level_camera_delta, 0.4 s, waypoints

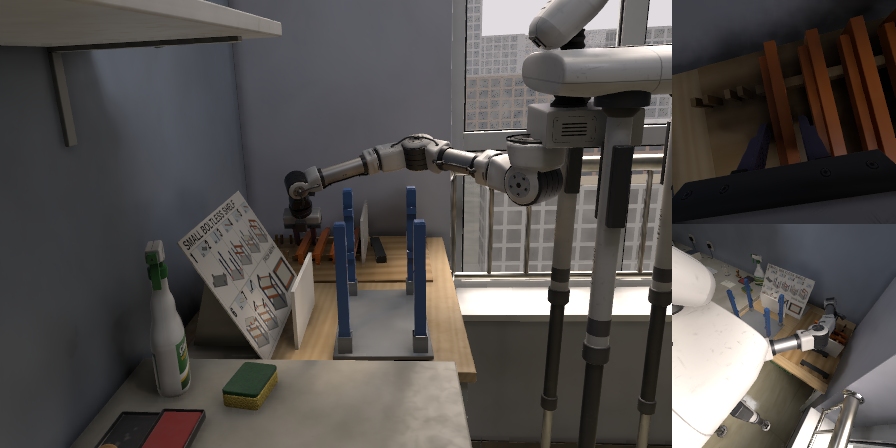R -120 542 1653, 4 91 42, 99 0 -11, 39. Base. Camera 579, -1 28 96, 100 5 0

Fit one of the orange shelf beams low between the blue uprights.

R500499500500500500475 B500500500
